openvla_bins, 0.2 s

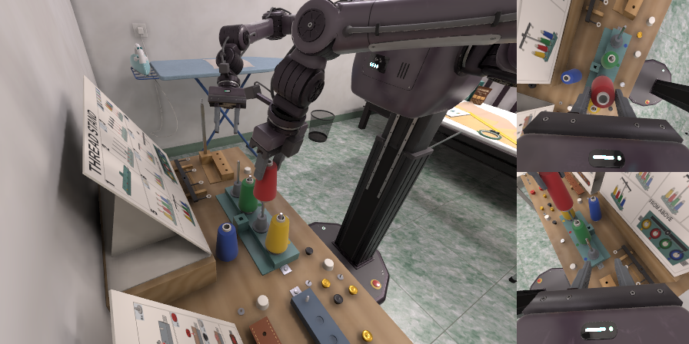R -95 -127 733, -4 100 -9, -100 -4 -6, 43. L 21 -6 548, -21 68 70, 72 -38 59, 44. Base. Camera 539, 7 -80 -60

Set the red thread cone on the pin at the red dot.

128 128 128 128 128 128 100 126 146 142 128 127 129 89 128 128 128
